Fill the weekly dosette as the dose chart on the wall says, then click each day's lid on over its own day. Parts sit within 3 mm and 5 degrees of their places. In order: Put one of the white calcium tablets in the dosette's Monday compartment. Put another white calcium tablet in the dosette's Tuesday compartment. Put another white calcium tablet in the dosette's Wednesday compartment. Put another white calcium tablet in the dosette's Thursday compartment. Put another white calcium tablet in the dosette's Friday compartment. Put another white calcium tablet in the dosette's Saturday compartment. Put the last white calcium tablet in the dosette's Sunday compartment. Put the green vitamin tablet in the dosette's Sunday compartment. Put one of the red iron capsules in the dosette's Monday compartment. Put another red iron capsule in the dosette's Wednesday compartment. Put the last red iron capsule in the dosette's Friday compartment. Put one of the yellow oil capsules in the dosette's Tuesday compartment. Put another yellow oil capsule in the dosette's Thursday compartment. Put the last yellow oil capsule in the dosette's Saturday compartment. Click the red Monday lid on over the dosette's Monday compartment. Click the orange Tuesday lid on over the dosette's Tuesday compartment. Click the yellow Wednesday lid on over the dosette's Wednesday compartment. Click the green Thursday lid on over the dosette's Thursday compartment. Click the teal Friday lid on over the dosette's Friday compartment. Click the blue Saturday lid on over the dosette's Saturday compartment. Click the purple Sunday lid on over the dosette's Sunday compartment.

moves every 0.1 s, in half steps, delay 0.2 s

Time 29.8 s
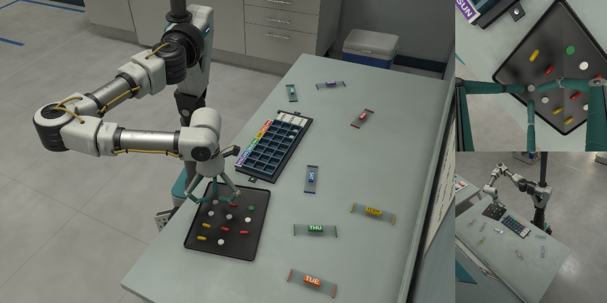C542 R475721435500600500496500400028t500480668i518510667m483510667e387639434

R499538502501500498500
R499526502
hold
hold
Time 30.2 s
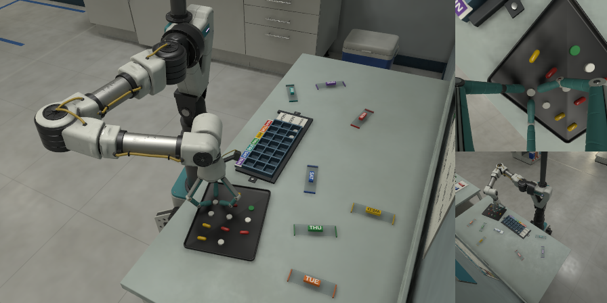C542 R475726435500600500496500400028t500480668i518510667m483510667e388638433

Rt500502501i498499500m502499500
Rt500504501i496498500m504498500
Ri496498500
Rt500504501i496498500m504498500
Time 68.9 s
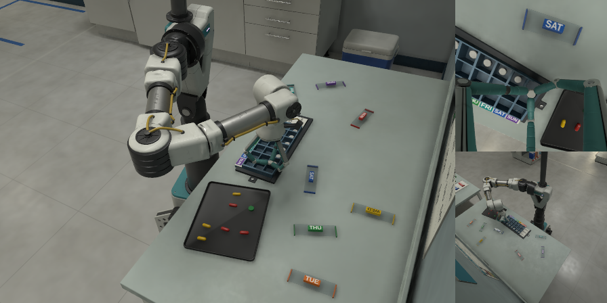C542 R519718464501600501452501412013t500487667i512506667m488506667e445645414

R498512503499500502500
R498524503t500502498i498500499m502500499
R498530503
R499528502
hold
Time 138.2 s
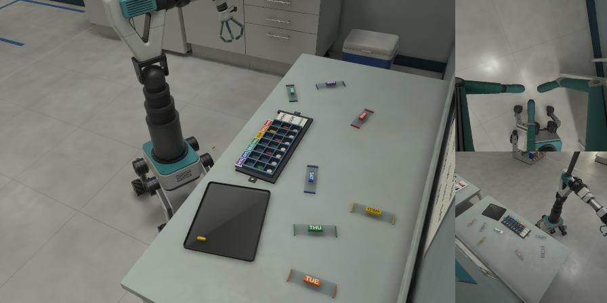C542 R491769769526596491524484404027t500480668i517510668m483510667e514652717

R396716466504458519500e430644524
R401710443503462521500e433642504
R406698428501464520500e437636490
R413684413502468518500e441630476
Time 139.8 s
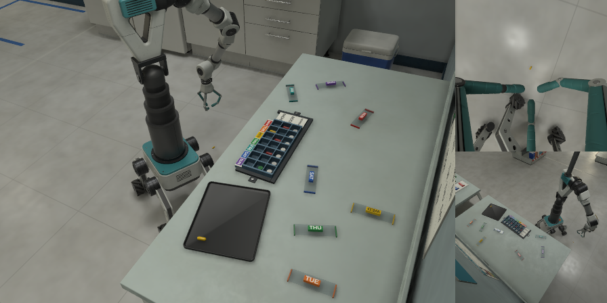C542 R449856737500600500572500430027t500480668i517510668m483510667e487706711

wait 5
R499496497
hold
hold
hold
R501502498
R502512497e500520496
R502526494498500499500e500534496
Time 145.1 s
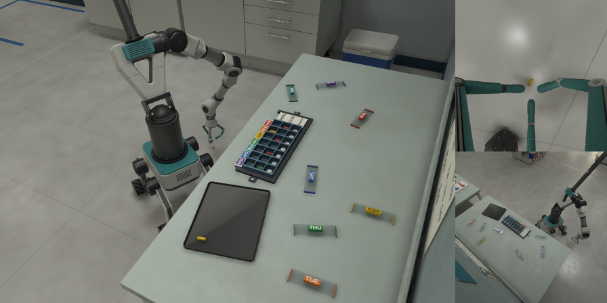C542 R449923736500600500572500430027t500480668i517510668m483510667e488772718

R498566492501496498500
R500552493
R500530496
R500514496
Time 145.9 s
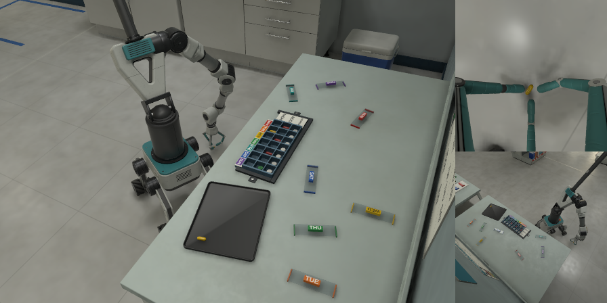C542 R449936735500600500573500432027t500480668i517510668m483510667e480781715

hold
R499508497
R499518497
R498524499
R498522499
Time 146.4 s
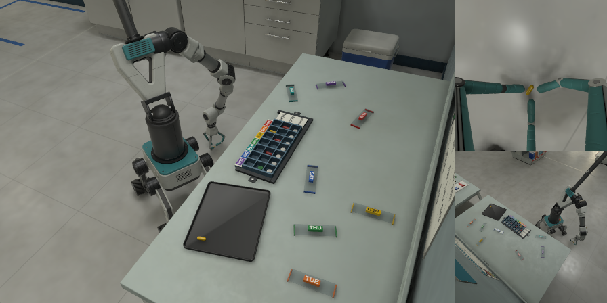C542 R449937735500600500573500432027t500480668i517510668m483510667e479782715

hold
hold
hold
hold
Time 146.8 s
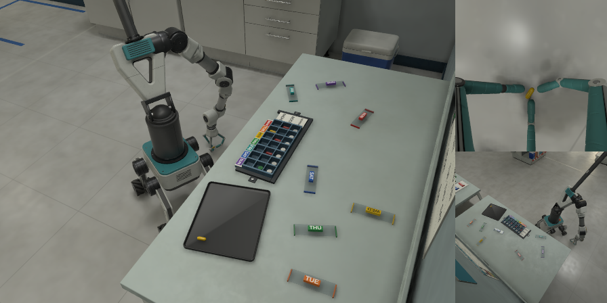C542 R448941735500600500573500432027t500480667i517510668m483510667e476784714

Rt500502501i497498500m502499500
Rt500504501i496497500m504497500
Ri496497499
R502500497498500499500t500505500i495497500m504498500
Rt500505500i496498500m504498500
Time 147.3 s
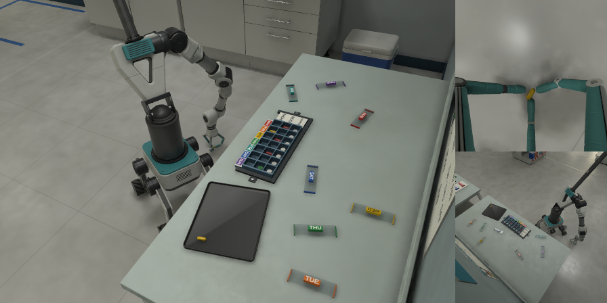C542 R448941735500600501573501432021t500482667i514508668m486508667e476785714

Rt500505500i496498500m504498500
Rt500504500i496498500m504498500
Rt500501500i496497500m504498500
Ri499499499m501499499
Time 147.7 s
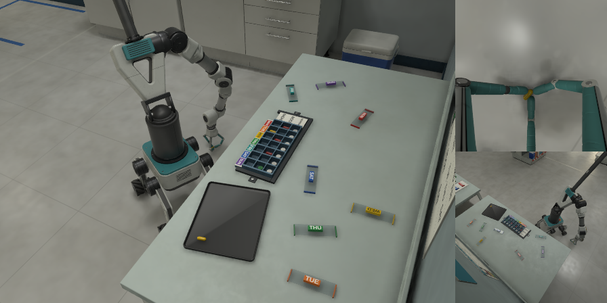C542 R448941735500600500573500432010t500487667i509505668m491506667e476785715

Rt500502499i498499498m501499498
Rm500499499
R502492494i498498499m501499500
R500482496t500503500
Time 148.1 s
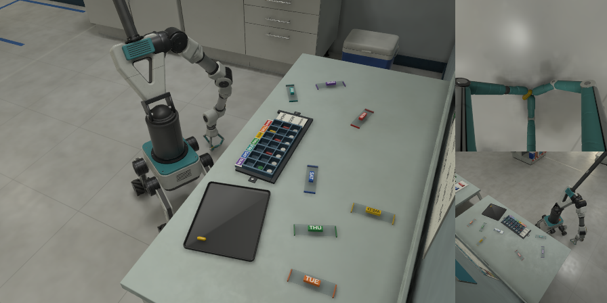C542 R448941735500600500573500432008t500487667i508505667m492505666e476785715

R500470496
R500458500
R501446498
R498436499
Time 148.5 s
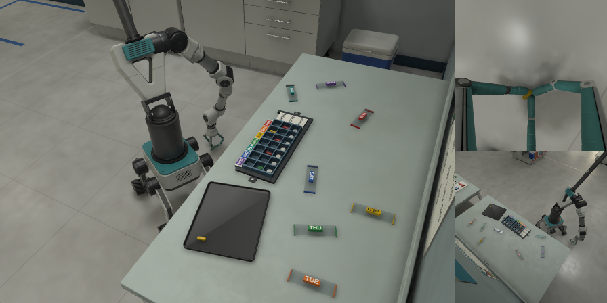C542 R448939735500600500573500432008t500487667i507505667m492505667e477784715

R500428500
R500430500
R498440499
R499454497
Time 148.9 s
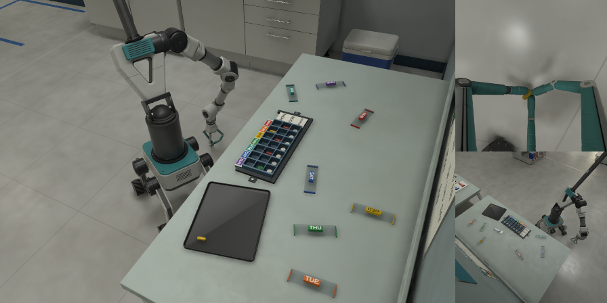C542 R448929735500600500573500432008t500488667i507505667m492505667e484777716

R498470499
R500482500
hold
hold
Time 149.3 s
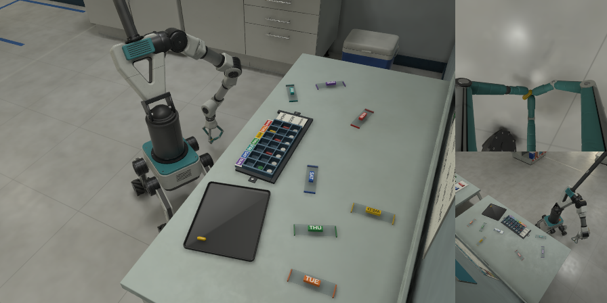C542 R448923735500600500573500432008t500488667i507505667m492505667e489771717

Rt500503498i500497499m500498499
hold
hold
R501514498i497499499m501498499
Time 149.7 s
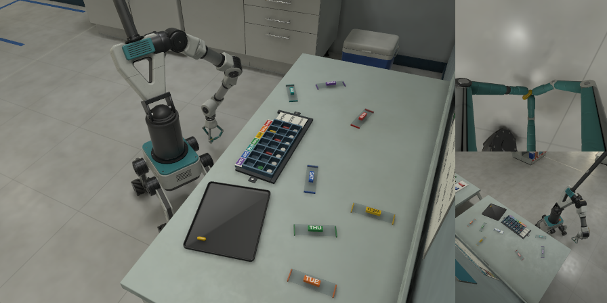C542 R448922735500600500573500432007t500488667i508504667m492505667e489771718

R500534500
R498556499500502500500
R497568501
R498570499t500501500m503498498
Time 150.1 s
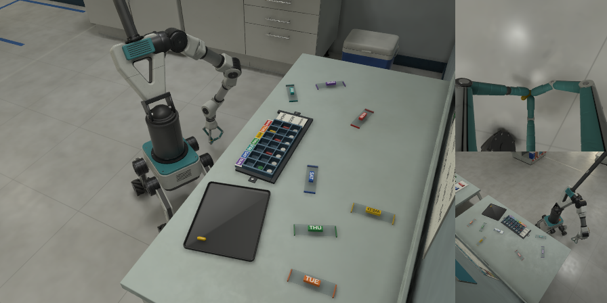C542 R448927735500600499573500432005t500489666i506503666m491505667e487774717

R501564498
R500552500
R500536500
R500522500
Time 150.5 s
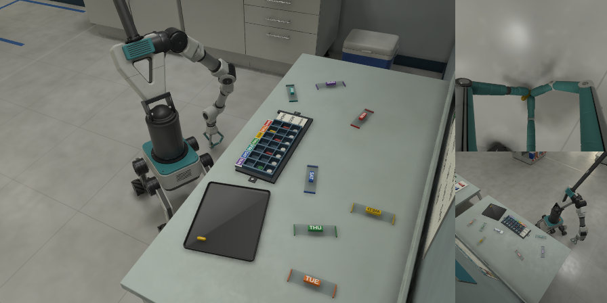C542 R448936735500600499573500431005t500489666i505503666m492505667e481780715

R498510499m502498499
R501504498t500501500m500499500
Rt500499500m499500500
Rt500498501i501501500m498500500
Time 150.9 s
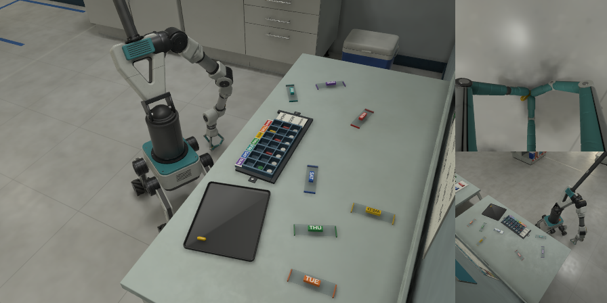C542 R448940735500600500572500431005t500489666i505503666m492505667e476784714

Rt500497500i502501500m498501500
Rt500497500i503502500m497502500
Rt500494500i507504500m495503500
Rt500494501i510505501m493504500
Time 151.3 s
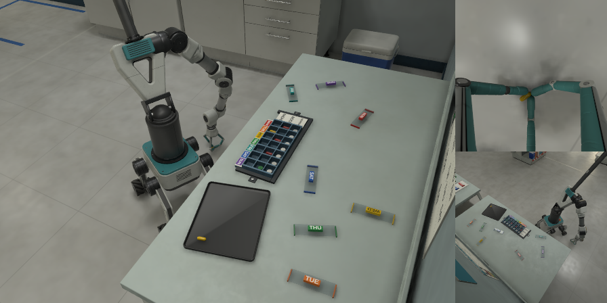C542 R448941735500600500573500431009t500487666i507504666m490506667e476785714

Ri508504501
hold
Rt500499501
hold
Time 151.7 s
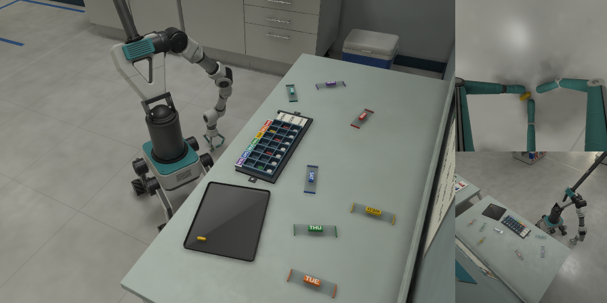C542 R448941735500600500573500431026t500481667i517509667m483510667e476785714

hold
R498492499500510500500
R495490497500520500500
R493490496501534498500i500501500
R490490493501544498500
R487494494500550500500
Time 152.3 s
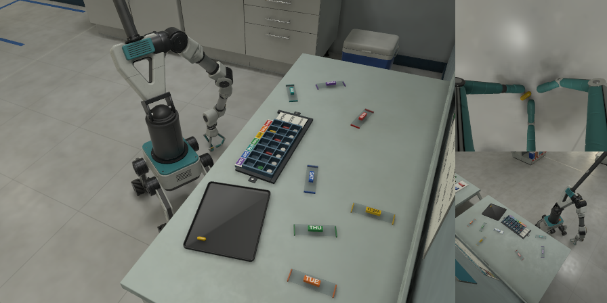C542 R448940735500600500568500427027t500480668i517509667m483510667e476784714

R487496494500552500500
R490500493500546500500
R492500495500536500500
R495500497502522501500
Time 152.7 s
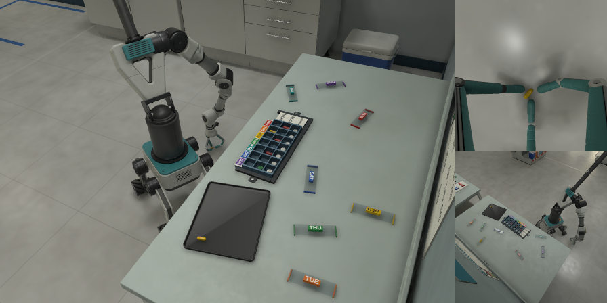C542 R447940734500600500547500412027t500480668i517510667m483510667e477785712

R498500499
hold
R500500500501502498500
hold
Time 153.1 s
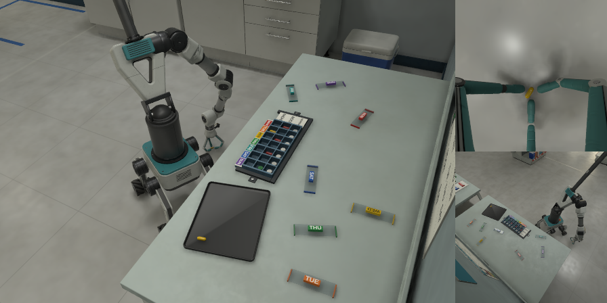C542 R446940734500600500536500407027t500480668i517510667m483510667e476786710

R498498499
hold
hold
hold
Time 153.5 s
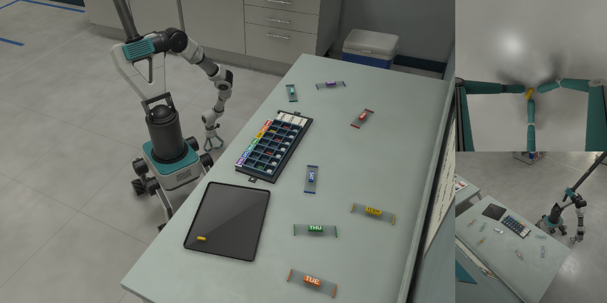C542 R446941734500600500536500407027t500480667i517510667m483510667e476786710

Rt500505500i496497500m504498500
hold
Rt500505500i496497500m504498500
Rt500505500i496498500m504498500
Rt500505500i496498500m504498500
Rt500505500i496498500m504497500
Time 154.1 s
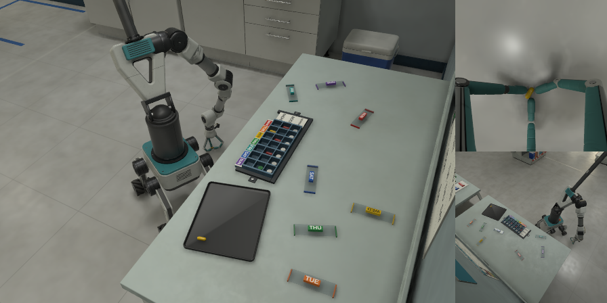C542 R446941734500600500536500407017t500485667i513507667m487508667e476786710

Rt500501500i499499500m500499500
Rt500502498i498498498m502498498
R501494498
R500486500
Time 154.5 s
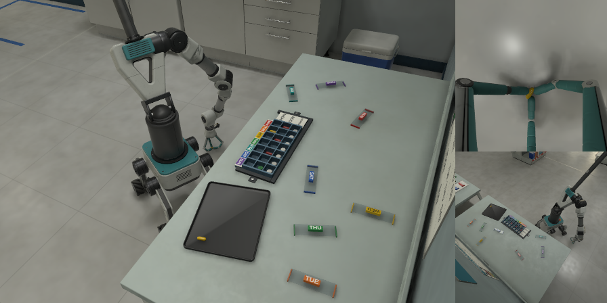C542 R446940734500600500536500407011t500489668i510506668m489507668e476786710

R500474500
R498464499
R501452498
R500440500
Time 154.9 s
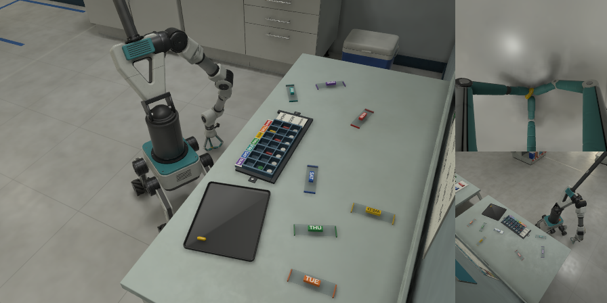C542 R446939734500600500536500407011t500488667i510506667m490507667e478784710

R498432499
R498428499
R498434499
R501446498
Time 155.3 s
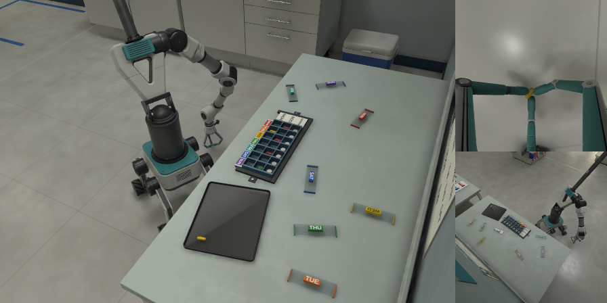C542 R446932733500600500536500407011t500488667i510506667m490507667e483780710

R498462499
R500476500
hold
hold
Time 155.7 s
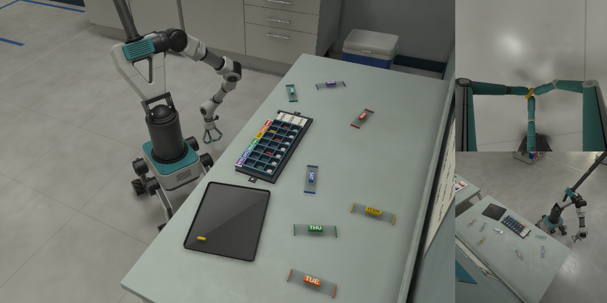C542 R446923733501600500535500406011t500488667i510506667m490507667e489774711

hold
hold
R500496500
R498488503i499497499m500499500e498494503
R497478505502500501500e498486496
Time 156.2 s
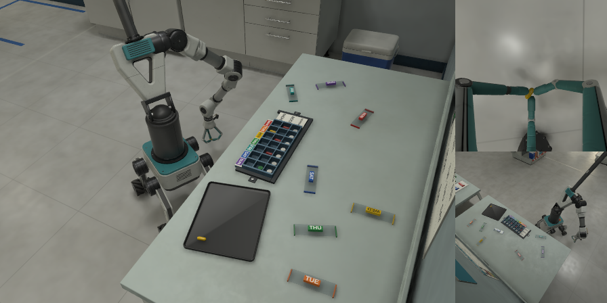C542 R446922734500600500536500407011t500488667i510506667m490507667e490773712

R496464507e499476490
R495452504e499466483
R495442504502500501500e500458481
R496430502e505448482
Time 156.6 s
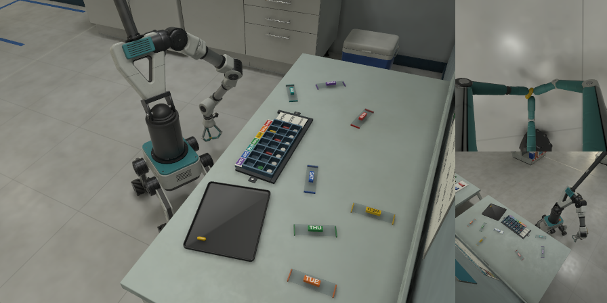C542 R445918735500600501535501407011t500488667i510506667m490507667e490771711

R498424503e508444484
R500430500e505448484
R500436500e503450485
R500440500e500452486
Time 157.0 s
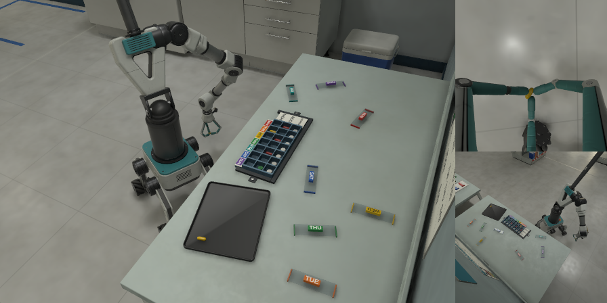C542 R445908735499600502536502407011t500488667i510506667m490507667e491764708

R501442498e497454486
R498440499e497452486
R498442499e497452486
R498442499e497452486
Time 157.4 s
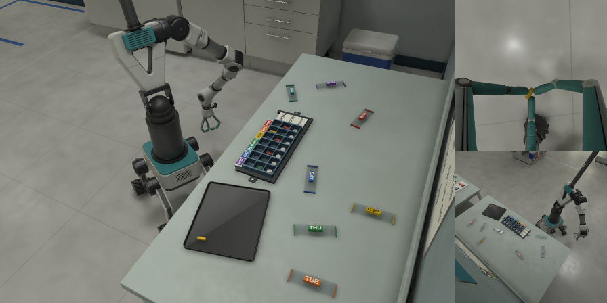C542 R445898736499600502535502407011t500488667i510506667m490507667e492754706

R499440497e499450487
R501440498e499450487
R501442498e497450486
R502440497e497450486
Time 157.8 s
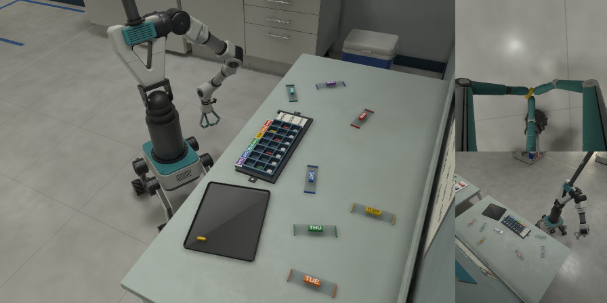C542 R444890736499600502536502407011t500488667i510506667m490507667e492748704

R500438496e498448489
R500440496e498448489
R500440496e498450489
R500444496e495452490
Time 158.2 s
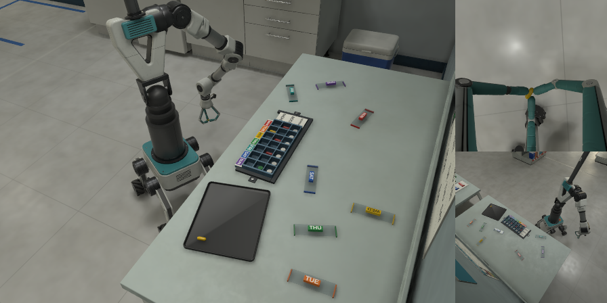C542 R445881736499600502535502407011t500488667i510506667m490507667e492740702

R500444496e495450490
R500442496t500502499m500498499e495450490
R502440497498500499500e497448491
R503442495e495448492
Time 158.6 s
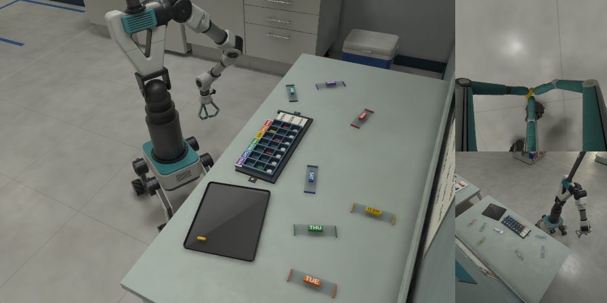C542 R445873735499600501536502407011t500488667i510506667m490507667e492732700

R503442495e495448492
R502442494e495448492
R502444494e494448491
R502452494e488452492
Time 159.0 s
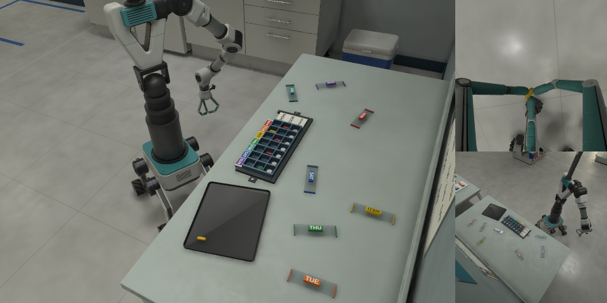C542 R445864735500600501536501407011t500488667i510506667m490506667e491723699

R500462496e485462493
R500474496498500499500e488474497
R500486496
hold
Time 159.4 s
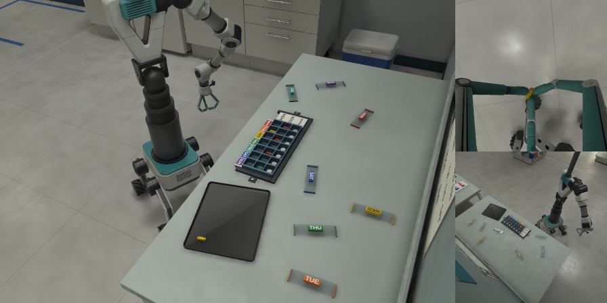C542 R446857734500600500536500407011t500488667i510506667m490506667e490715697

hold
R500494500
hold
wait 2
R498496499
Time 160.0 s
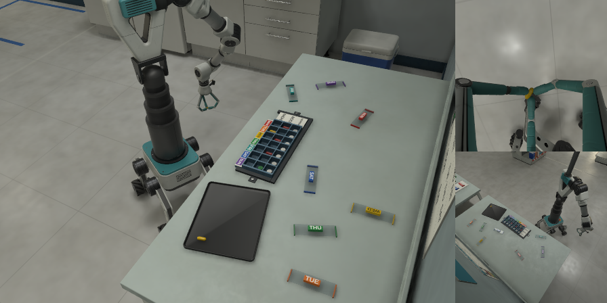C542 R446856733500600500536500407011t500488667i510506667m490506666e490714698

R493494503
R483488508500498500500
R466478516500496500500
R449468524500494500500
R430456531500490500500e478494534
R413444539500488500500e472492544
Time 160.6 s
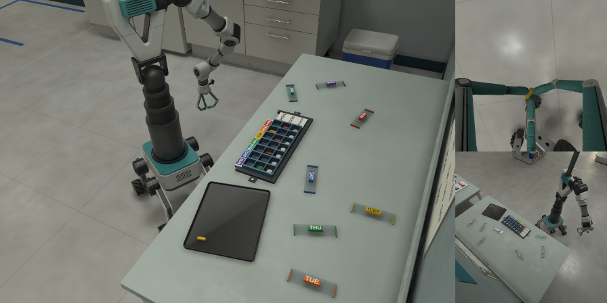C542 R444855735500600500536500407011t500488667i510506667m490506666e489714698

R398432544500486500500e466488552
R386418548500482500500e460486558
R376404548500480500500e456482564
R366388549500476500500e451476568
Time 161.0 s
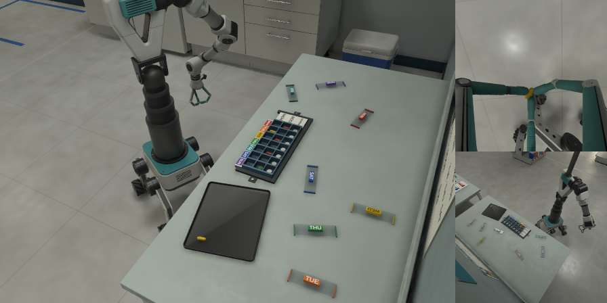C542 R432848740500600500541500409011t500488667i510506667m490506666e485713704

R359374545500472500500e448470573
R355358540500468500500i498498498m500498500e443464577
R356344531500464500500e441456581
R360330521500462500500e440448582
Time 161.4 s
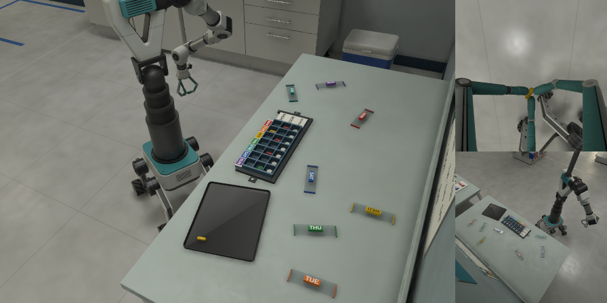C542 R412833748500600500552500415011t500488667i510506667m490506666e478710714

R367316507498458499500e442438582
R377306495498454499500e445428581
R392298480498448499500e449420579
R411292464500446500500e457410574
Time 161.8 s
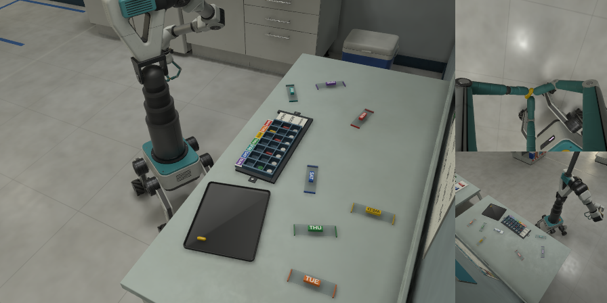C542 R387804753500600500570500429011t500488667i509506667m489506667e467700730

R433290449500442500500e467402569
R456294436500440500500e477396561
R479300425498438499500e487392553
R501310417498436499500e500388545
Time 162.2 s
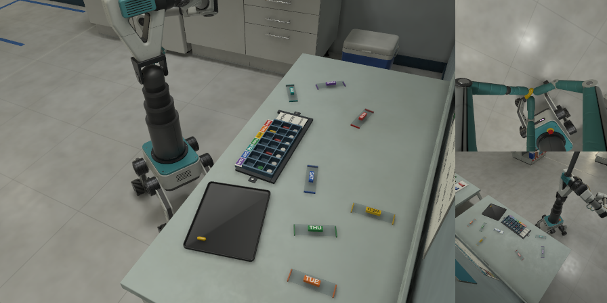C542 R374777749499600501586501448011t500488667i509506667m489506667e462689739

R522322414498438499500e511388535
R538336415498440499500e521392526
R550352418498442499500e532398516
R558368425498446499500e538404508
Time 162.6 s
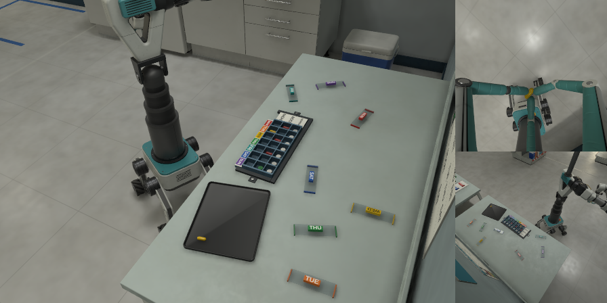C542 R372747737499600501598501480011t500488667i509506667m489506667e461672747

R562384433498450499500e543414499
R562400440499454497500e548424495
R560414448498460496500i499497499m500499500e550434492
R554430456498466499500e549446487
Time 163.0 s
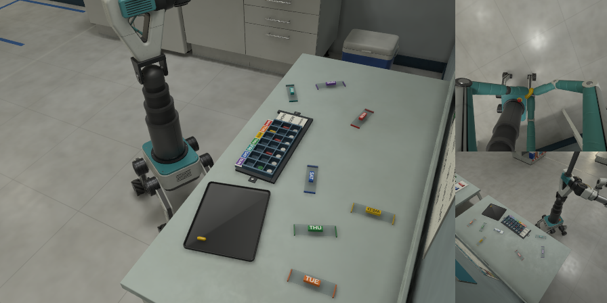C542 R381725726499600501600501509011t500488667i509506667m489506667e466657749

R547444464498472499500e543456485
R537458472498478499500e542468487
R527468480498484499500
R516480486
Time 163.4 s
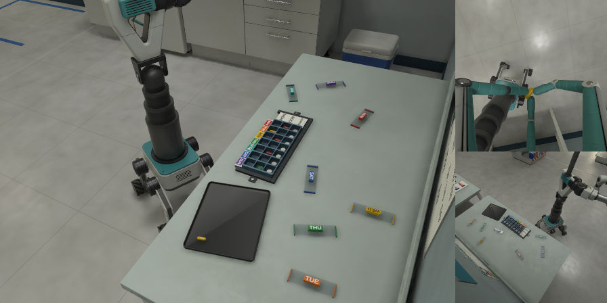C542 R390713718499600500595500531011t500488667i510506667m489506667e474646747

hold
hold
hold
R499498497
